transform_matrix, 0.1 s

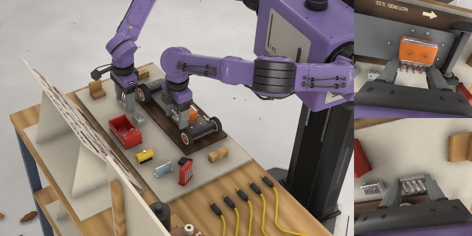R 551 -239 808, 0 0 -100, 13 -99 0, 53. L 452 -59 845, 0 0 -100, -13 99 0, 61. Base. Camera 969 1025 1914, -32 -67 -67, -90 43 0
right matrix: 0.991 0.135 0.003 0.551 0.135 -0.991 -0.001 -0.239 0.003 0.001 -1.000 0.808; gripper: 0.053
left matrix: -0.991 -0.133 0.000 0.452 -0.133 0.991 0.003 -0.059 -0.001 0.003 -1.000 0.845; gripper: 0.061
base: 0.000 0.000 0.000

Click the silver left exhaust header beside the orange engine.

right matrix: 0.991 0.135 0.003 0.550 0.135 -0.991 -0.001 -0.239 0.003 0.002 -1.000 0.829; gripper: 0.043
left matrix: -0.991 -0.133 0.000 0.452 -0.133 0.991 0.003 -0.058 0.000 0.003 -1.000 0.862
